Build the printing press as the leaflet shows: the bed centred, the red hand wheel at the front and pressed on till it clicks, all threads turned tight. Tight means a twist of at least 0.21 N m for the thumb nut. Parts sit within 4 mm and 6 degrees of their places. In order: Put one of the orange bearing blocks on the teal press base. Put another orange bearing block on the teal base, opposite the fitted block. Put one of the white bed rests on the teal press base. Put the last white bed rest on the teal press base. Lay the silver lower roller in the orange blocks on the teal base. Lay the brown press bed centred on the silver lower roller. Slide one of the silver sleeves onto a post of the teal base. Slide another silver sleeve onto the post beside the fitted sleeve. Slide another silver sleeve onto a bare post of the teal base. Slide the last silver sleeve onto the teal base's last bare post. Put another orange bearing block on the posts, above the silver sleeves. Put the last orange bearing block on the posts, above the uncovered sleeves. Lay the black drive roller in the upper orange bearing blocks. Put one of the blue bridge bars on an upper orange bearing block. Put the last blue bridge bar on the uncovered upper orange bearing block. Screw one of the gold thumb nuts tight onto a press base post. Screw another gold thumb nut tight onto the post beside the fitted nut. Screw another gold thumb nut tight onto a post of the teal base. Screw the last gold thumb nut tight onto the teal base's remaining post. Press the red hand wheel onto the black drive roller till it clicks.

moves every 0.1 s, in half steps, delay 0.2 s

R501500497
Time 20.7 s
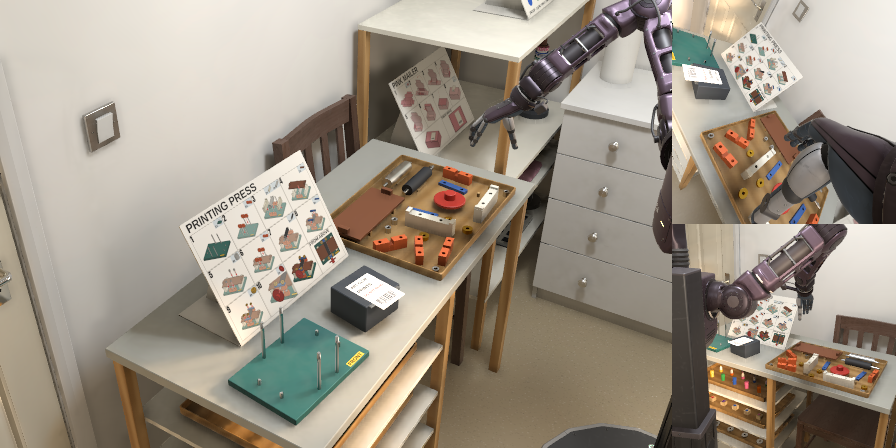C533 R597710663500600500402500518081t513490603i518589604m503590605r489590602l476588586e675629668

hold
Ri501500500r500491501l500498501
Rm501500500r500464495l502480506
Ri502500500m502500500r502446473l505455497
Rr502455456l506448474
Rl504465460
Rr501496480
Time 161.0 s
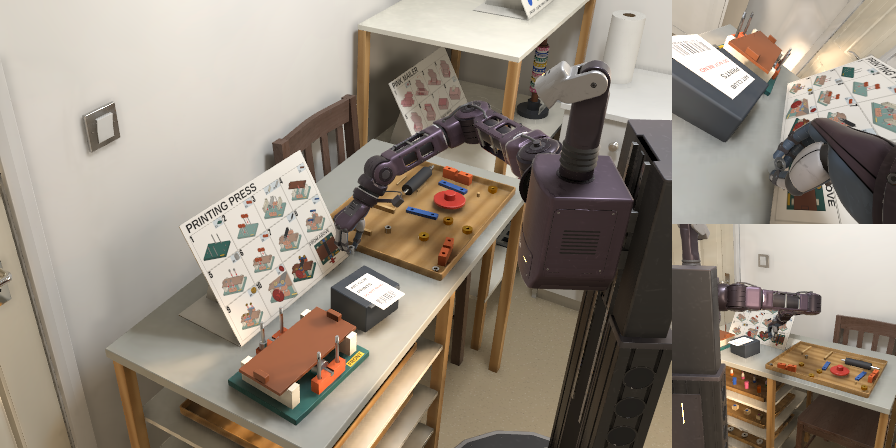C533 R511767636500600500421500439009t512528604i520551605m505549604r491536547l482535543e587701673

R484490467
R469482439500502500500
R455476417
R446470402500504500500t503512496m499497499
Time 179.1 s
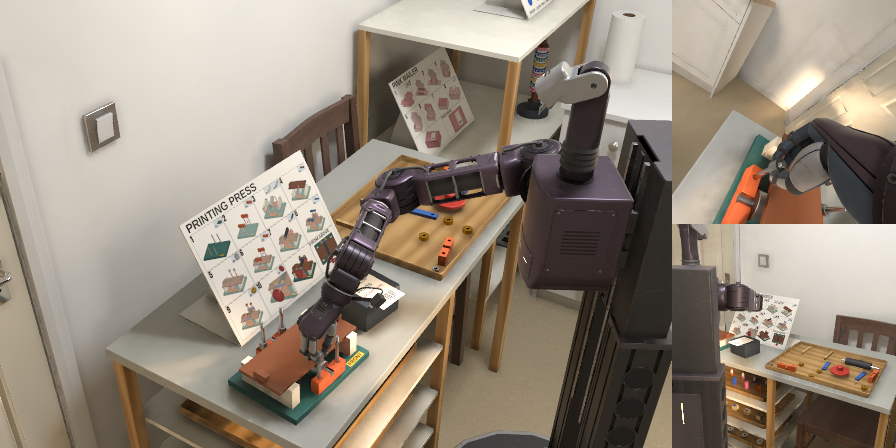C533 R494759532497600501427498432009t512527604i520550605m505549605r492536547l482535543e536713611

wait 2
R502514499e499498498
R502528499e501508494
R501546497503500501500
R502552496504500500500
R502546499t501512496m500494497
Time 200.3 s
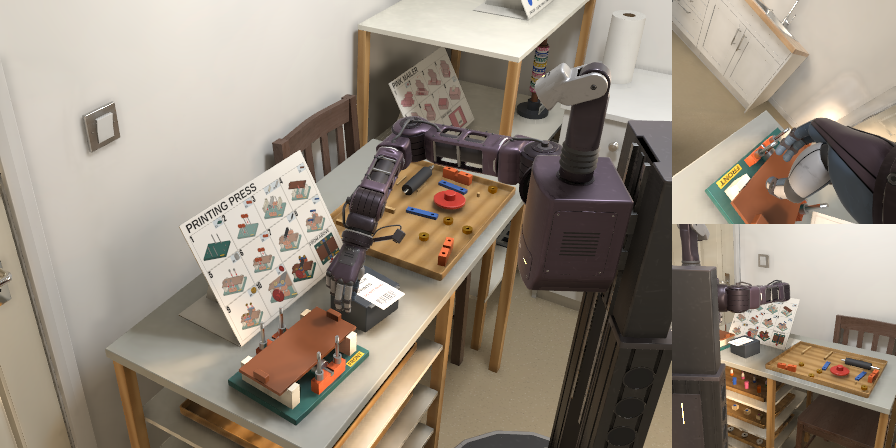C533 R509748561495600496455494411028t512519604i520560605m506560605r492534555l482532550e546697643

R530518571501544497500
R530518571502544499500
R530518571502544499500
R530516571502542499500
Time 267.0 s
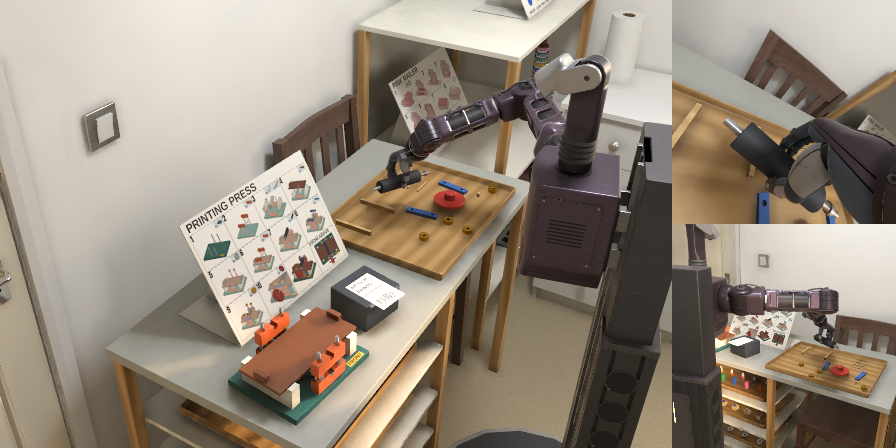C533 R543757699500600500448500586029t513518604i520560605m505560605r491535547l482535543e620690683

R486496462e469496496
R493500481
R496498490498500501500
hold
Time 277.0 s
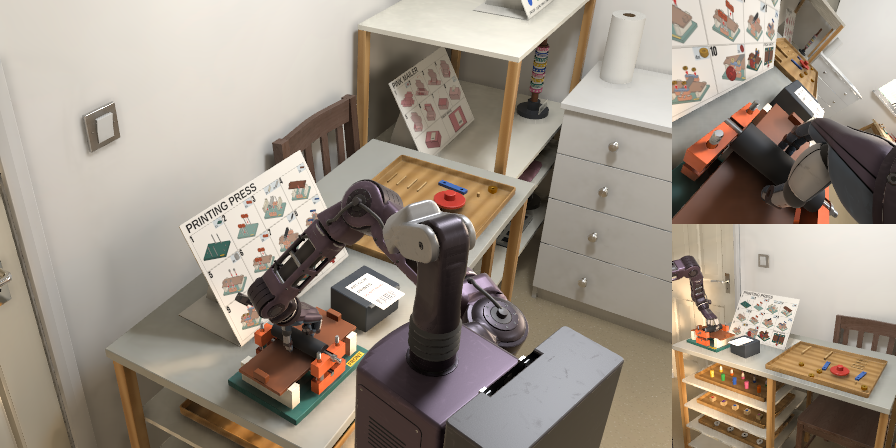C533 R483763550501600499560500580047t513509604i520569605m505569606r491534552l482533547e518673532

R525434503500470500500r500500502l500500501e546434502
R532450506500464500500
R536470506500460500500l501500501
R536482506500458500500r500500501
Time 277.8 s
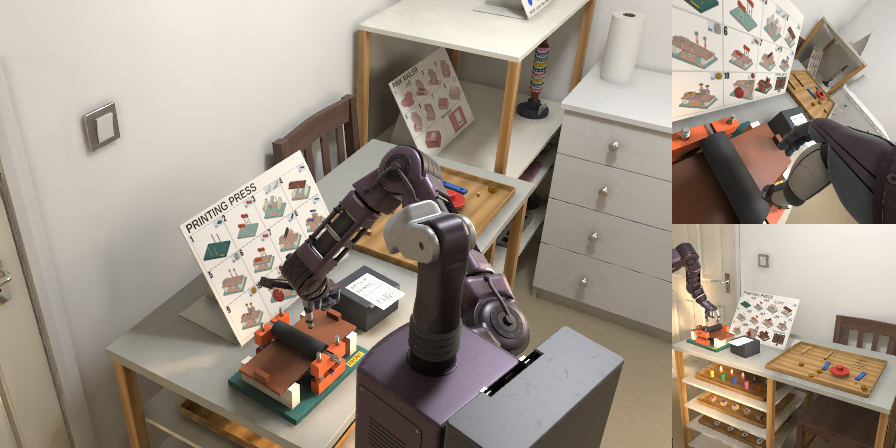C533 R493749552501600500527500596046t513510605i520569605m505569606r491534555l482534550e535659535

R536504506500458500500e585522523
R535504504500458500500e591526521
R535504504500458500500e592530516
R535504504500458500500e596534511
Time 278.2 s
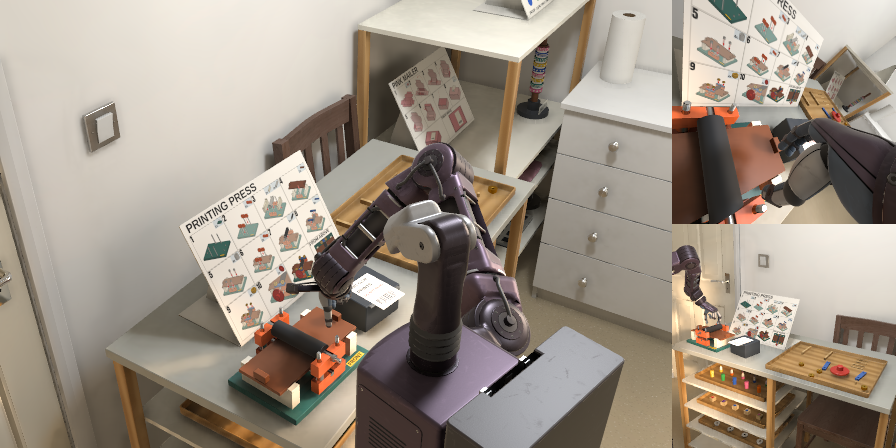C533 R500750553501600500499500600046t513510605i520569605m505569606r491534556l482533550e550662540

R536504506501458502500e599538504
R534504505501458502500e598540498
R535506507501458502500e598542491
R536504506500458500500e594542484
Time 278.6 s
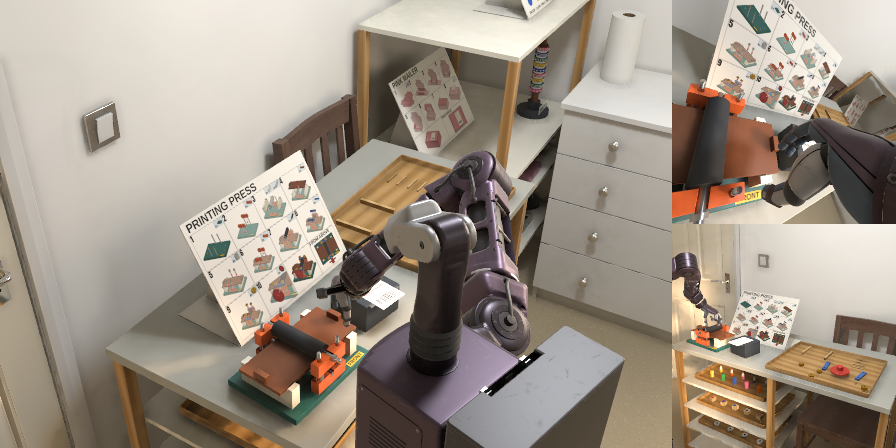C533 R506750555501600500471500596046t513510605i520569605m505569606r491534556l482533550e568668543

R536504506500460500500e593544480
R536504506500458500500e587544474
R535506507500458500500e581544471
R535506507500458500500e574542468
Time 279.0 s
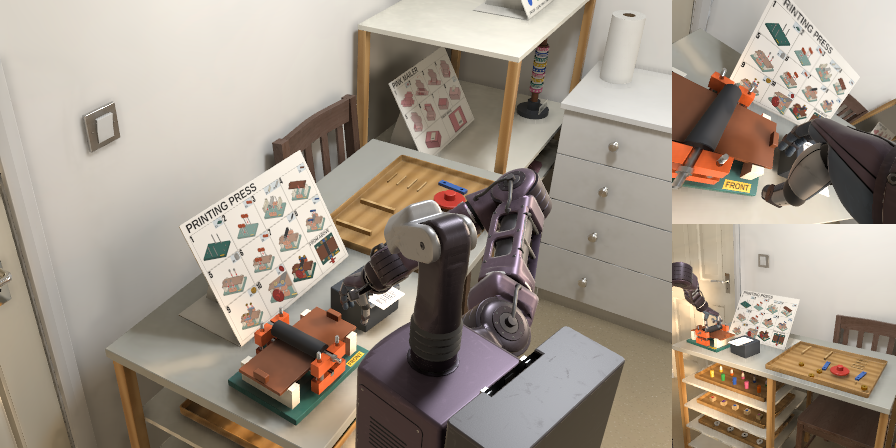C533 R513751556501600501446500584046t513510605i520569605m505569606r491534556l482533550e586675540

R534504505500458500500e564540467
R534504505500458500500e559538466
R535504507500458500500e551540468
R535506507502458499500e544538468
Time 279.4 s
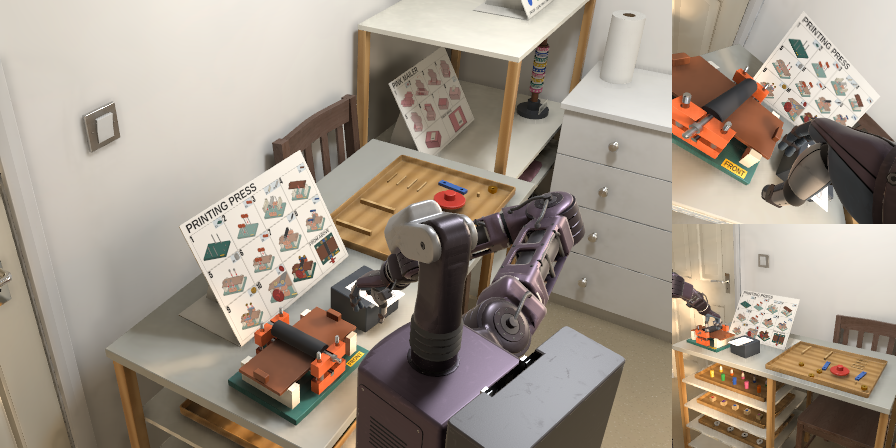C533 R520753558500600500425500566046t513510605i520569605m505569606r491534556l482533550e600683535

R535506507502458499500
R535506507503458501500
R534504509500458500500
R536504508500458500500
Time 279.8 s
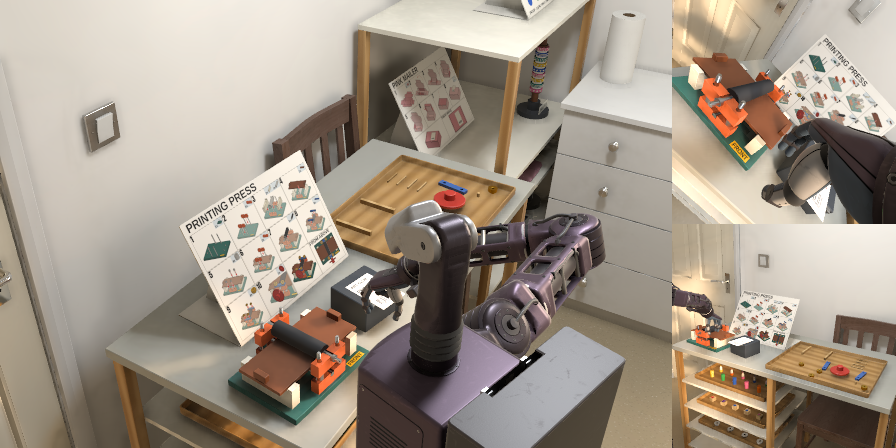C533 R527754559500600500410500543046t513510605i520569605m505569606r491534556l482533550e609690529

R535506507502458499500
R534506505502456499500
R535506507502456499500
R536504508500458500500
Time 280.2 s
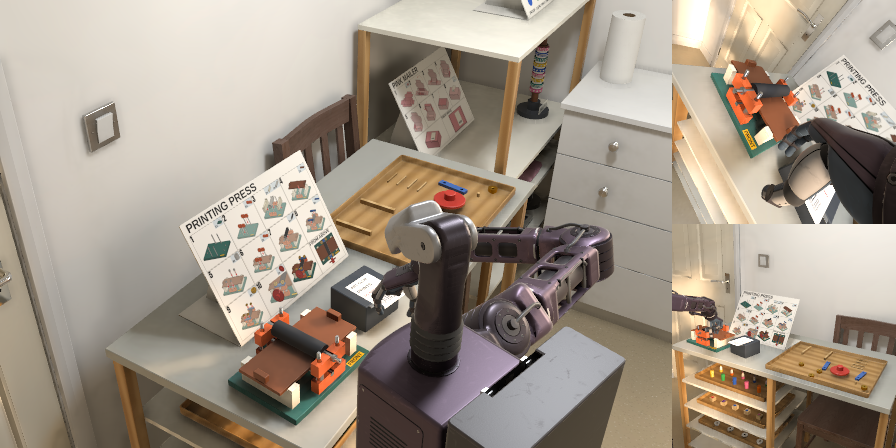C533 R534755561500600500401500517046t513510605i520569605m505569606r491534556l482533550e612694526

R538506507500458500500
R539506506500458500500
R540508508502458499500
R540508508502458499500
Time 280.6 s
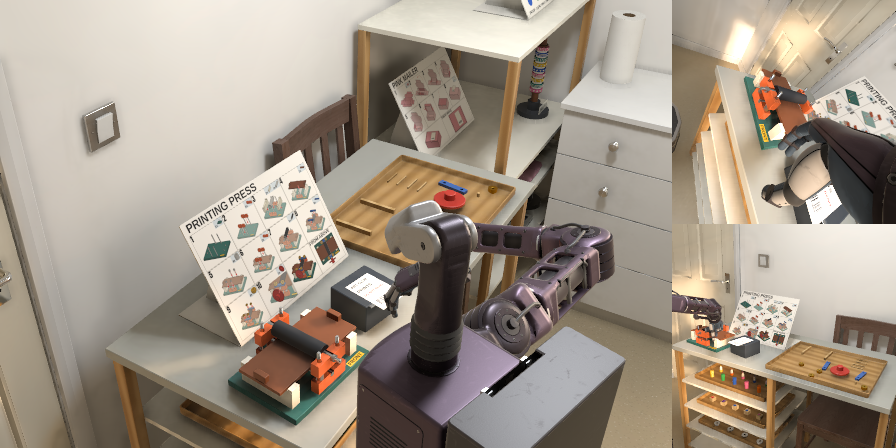C533 R541756563499600500401499489046t513510605i520569605m505569606r491534556l482533550e612694526

R540508508502460499500
R538508507500468500500e487494510
R534508505500476500500e490498506
R526508505499484498500
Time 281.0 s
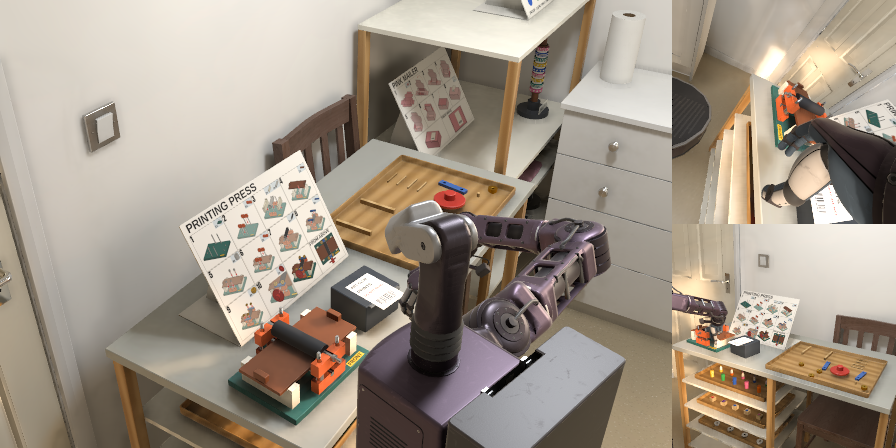C533 R549758565499600501407500462046t513510605i520569605m505569606r491534556l482533550e610692528

R518506503
hold
hold
hold
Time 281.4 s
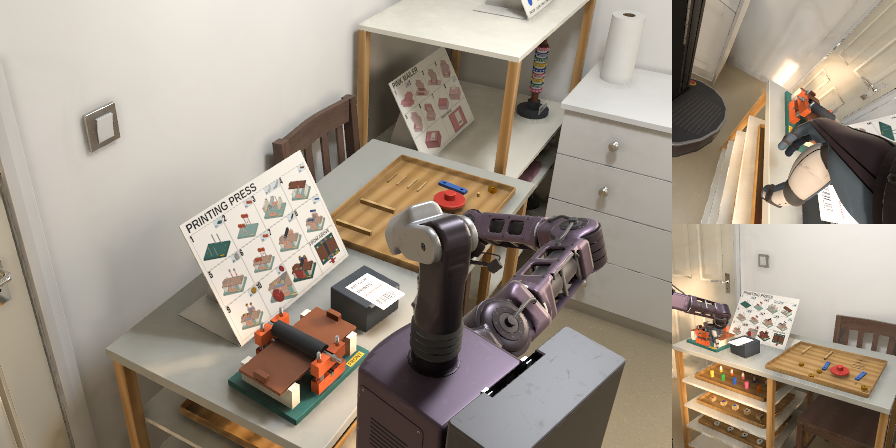C533 R555759566499600500413499451046t513510605i520569605m505569606r491534556l482533550e609692529

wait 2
Re499502498
hold
R499500498
hold
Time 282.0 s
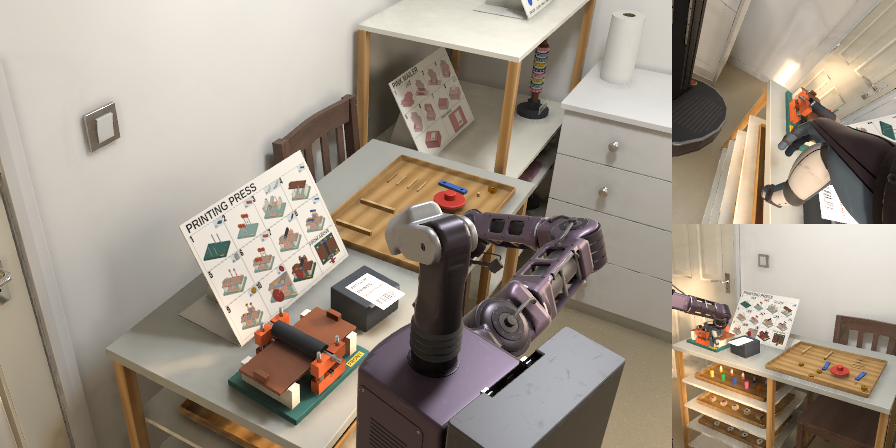C533 R555759566499600500413500451046t513510605i520569605m505569606r491534556l482533550e609692529

hold
B500499501
B499496503
B498491506
B497485509
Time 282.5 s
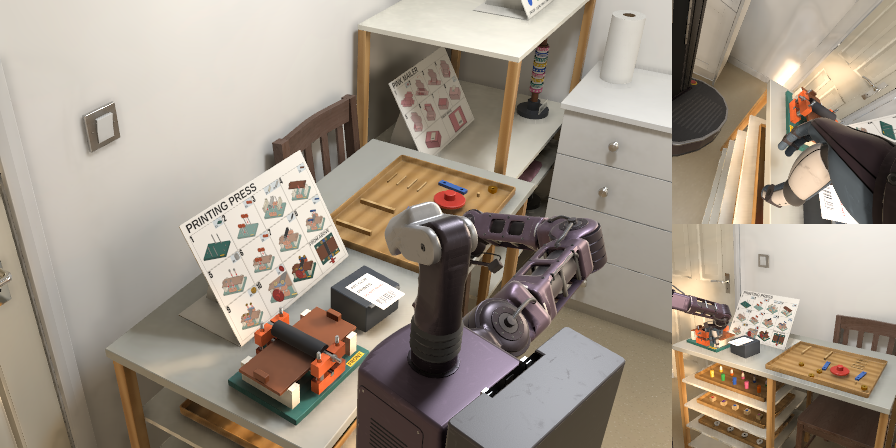C533 R555759566500600500413500451046t513510605i520569605m505569606r491534556l482533550e609692529

B496480512
R500500500 B496476515
B495471518
B494467521
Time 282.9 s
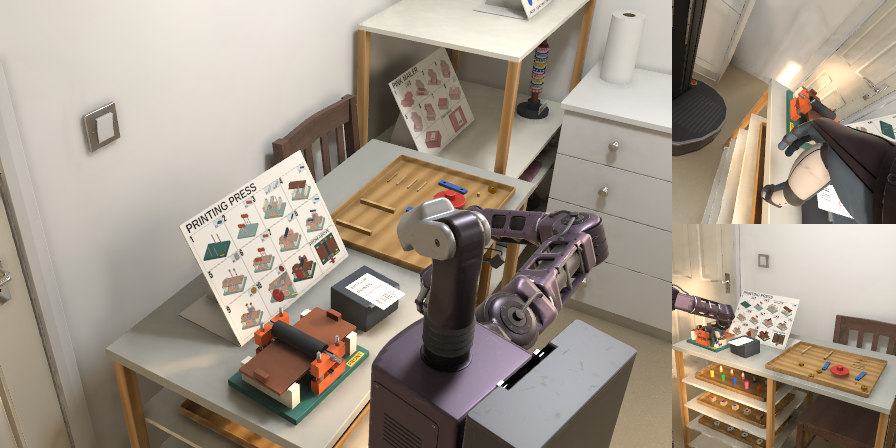C533 R557759570500600500414500449046t513510605i520569605m505569606r491534556l482533550e611692534

B493463524
B493459526
B492455529
B492452531
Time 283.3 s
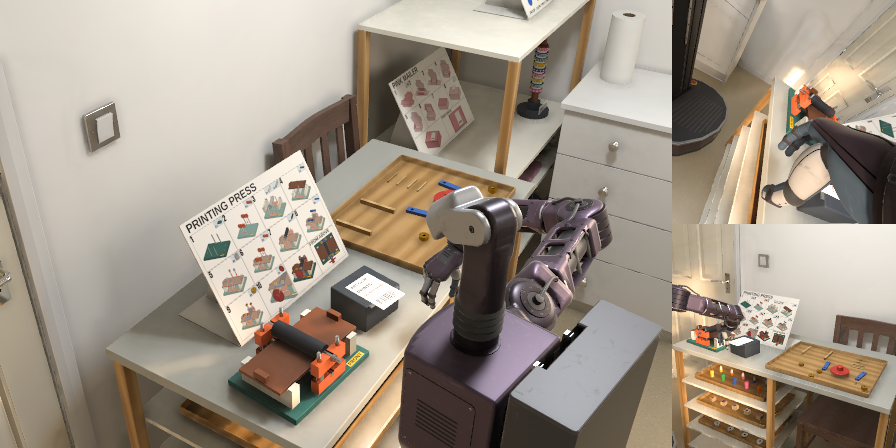C533 R560759579499600500418500443046t513510605i520569605m505569606r491534556l482533550e616692545

B491449533
B491445535
B490442537
B490441537
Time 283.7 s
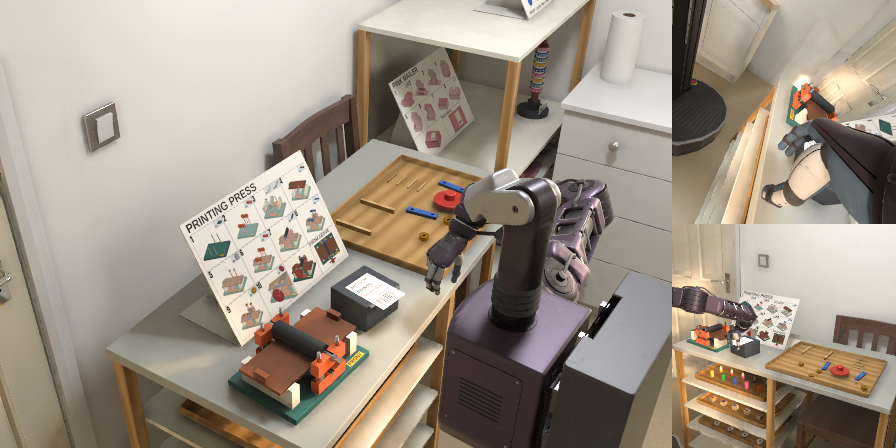C533 R563759592500600500423500436046t513510605i520569605m505569606r491534556l482533550e622692563

B490440538
B490438540
B490436541
B489436541
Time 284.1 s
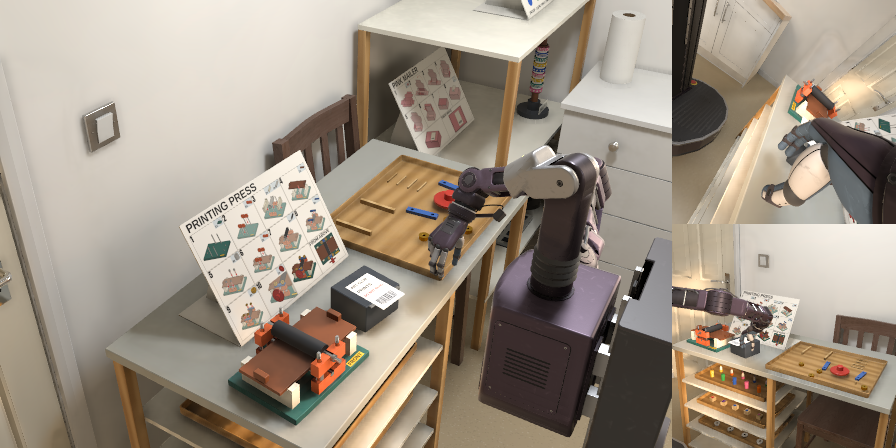C533 R566759608499600500431500428046t513510605i520569605m505569606r491534556l482533550e627692585

B489436540
B490437540
B490437540
B490438540
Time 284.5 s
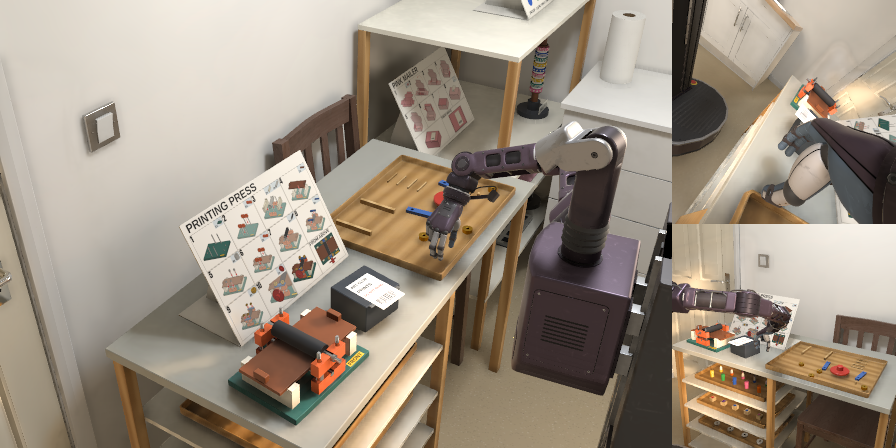C533 R567759625500600500440500420046t513510605i520569605m505569606r491534556l482533550e630692610

B490438540
B490441538
B490442537
B491446534
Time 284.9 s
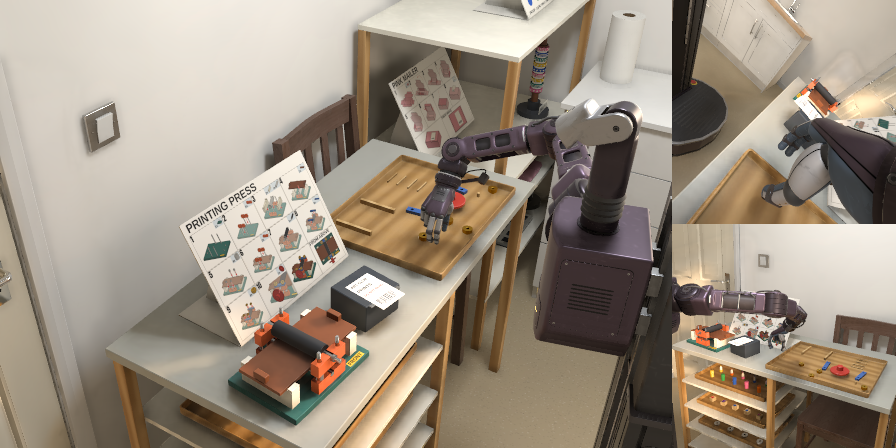C533 R565759644500600500451500413046t513510605i520569605m505569606r491534556l482533550e629692641

B491448533
B491451531
B492455529
B493459526
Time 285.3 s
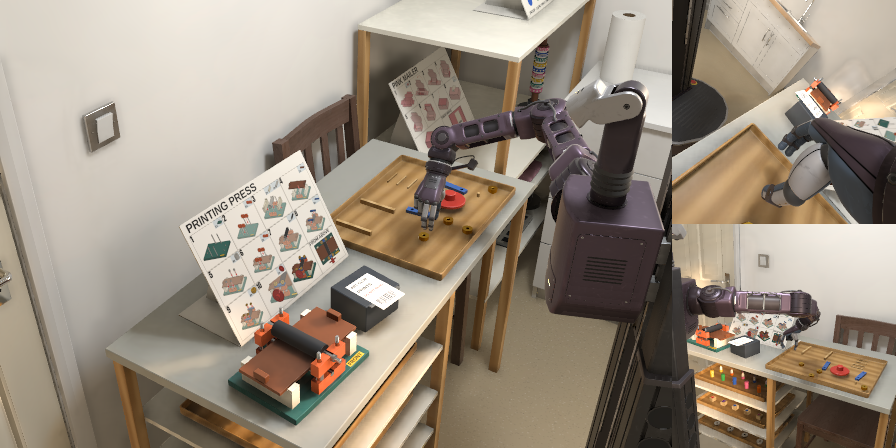C533 R562759657500600500459500409046t513510605i520569605m505569606r491534556l482533550e628692657

B493462525
B494466522
B495471519
B496475515
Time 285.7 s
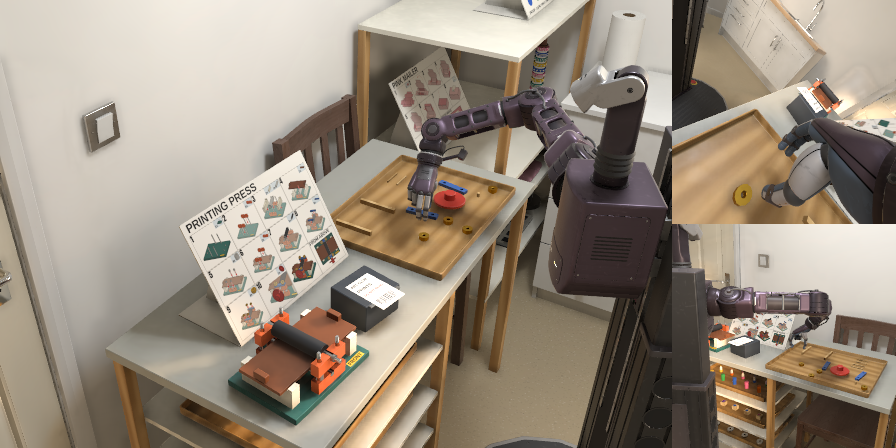C533 R559759667500600500466500406046t513510605i520569605m505569606r491534556l482533550e624692673

B496480513
B497485510
B498490507
B499494503
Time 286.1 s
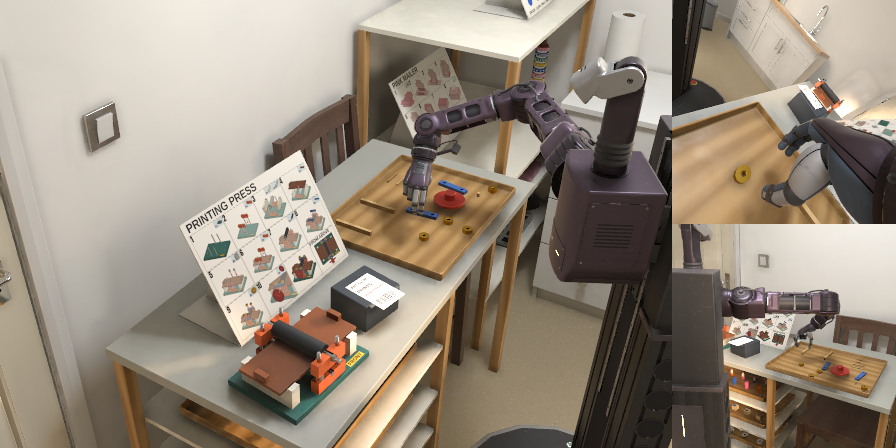C533 R557760673500600500471499404046t513510605i520569605m505569606r491534556l482533550e621692683

hold
hold
R502498499
R507498507500506500500
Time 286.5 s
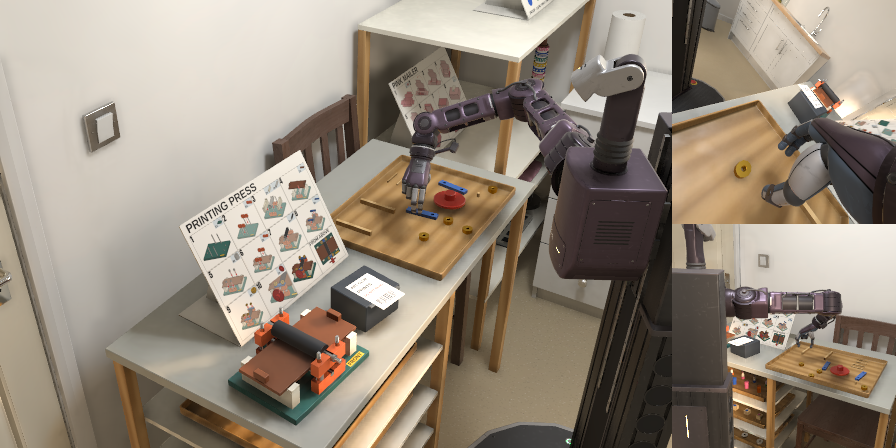C533 R556759675500600500471500404046t513510605i520569605m505569606r491534556l482533550e621692685

R512498516500512500500
R518496524500524500500
R521496527500532500500
R522498528500540500500e554524499
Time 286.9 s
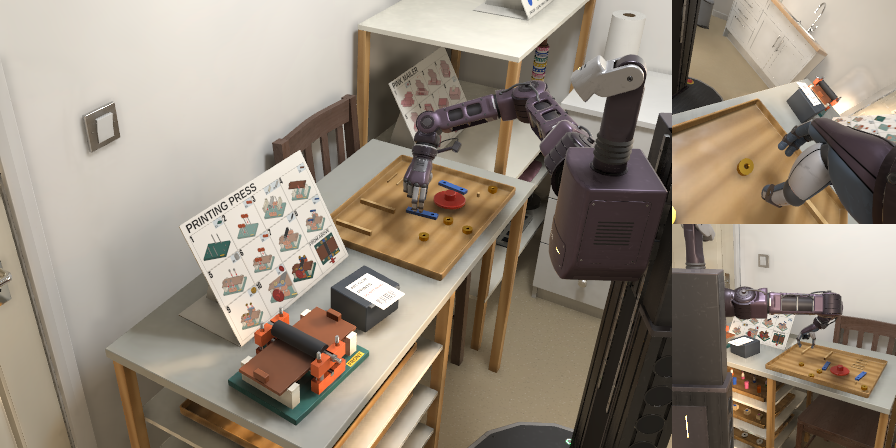C533 R558759677500600500466500406046t513510605i520569605m505569606r491534556l482533550e623693685

R521500527500542500500t500505500i500495500m500494500e553512498
R519502526500542500500e543504497
R518502524502542499500i500495500m500494500e546504495
R517502523500542500500t500504500i500496500m500496500
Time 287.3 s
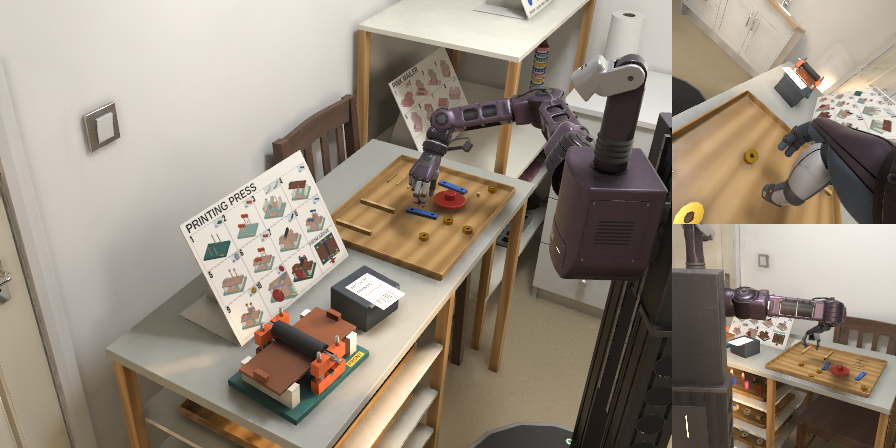C533 R562759682500600500443499418042t513512605i520567605m505566606r491534556l482533550e632697685

R517502523500542500500t500504500m500497499l501500499
R515502521500542500500t501515497i499492498m500492497r500500498l501500498
R515502521500542500500t500505499i500497499m500497499r500500499l500500499
R514502519500542500500t500498500i500501500m500501500r500500501l500500501
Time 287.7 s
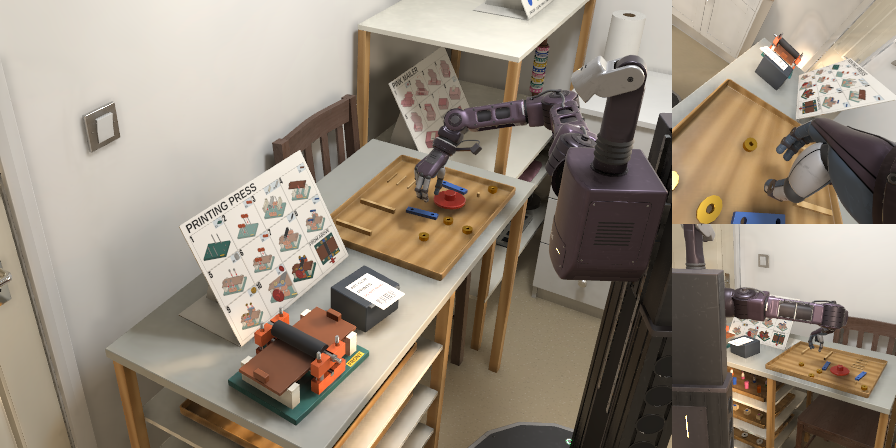C533 R565760688500600500421500439028t513519604i520561605m505560605r492534555l482533550e643698684

R515504521500542500500r500500501l500500501
R513504520500544500500i500502501m500503501
R514504519500544500500
R514502519502542499500
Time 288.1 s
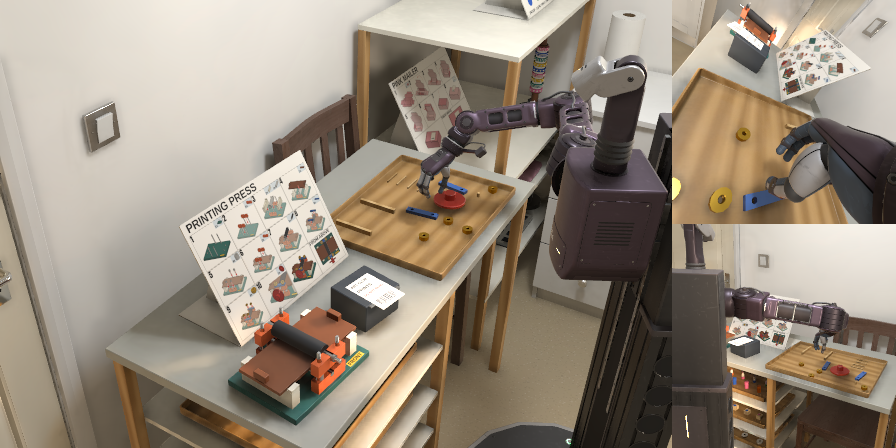C533 R568761692500600500407500464030t513518604i520561605m505560605r492534555l482533550e649698682

R514502519502542499500e525496491
R513502520500542500500
R513504520500542500500
R514504519500542500500
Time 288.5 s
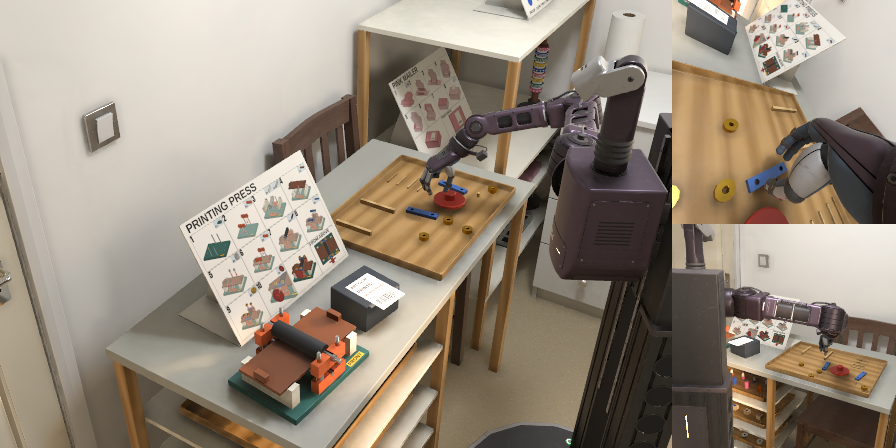C533 R571761696500600500401500488031t513517604i520561605m505561605r492534555l482533550e653697681

R514504519500542500500
R513502518500542500500
R513504520500542500500e513502494
R512504519500542500500
